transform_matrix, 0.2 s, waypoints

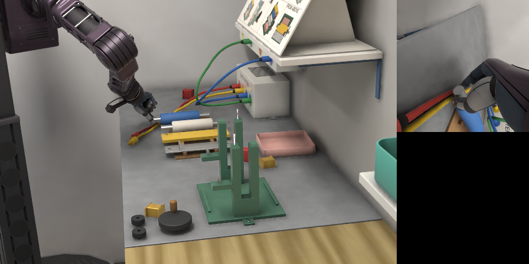R 330 -215 846, 48 -26 -84, 47 88 0, 5, tips 13 27 105, 13 53 105, 6 37 53, -8 35 47, -18 35 43. Base. Camera -582 -1791 1447, 53 78 -34, 81 -58 -5
matrix: -0.741 0.472 0.479 0.330 0.394 0.882 -0.260 -0.215 -0.545 -0.004 -0.839 0.846; gripper: 0.005; thumb: 0.013 0.027 0.105; index: 0.013 0.053 0.105; middle: 0.006 0.037 0.053; ring: -0.008 0.035 0.047; little: -0.018 0.035 0.043
base: 0.000 0.000 0.000

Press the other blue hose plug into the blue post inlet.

matrix: -0.741 0.471 0.479 0.336 0.393 0.882 -0.260 -0.218 -0.545 -0.005 -0.839 0.845; gripper: 0.000; thumb: 0.014 0.039 0.101; index: 0.015 0.042 0.101; ring: -0.009 0.035 0.047; little: -0.018 0.035 0.042
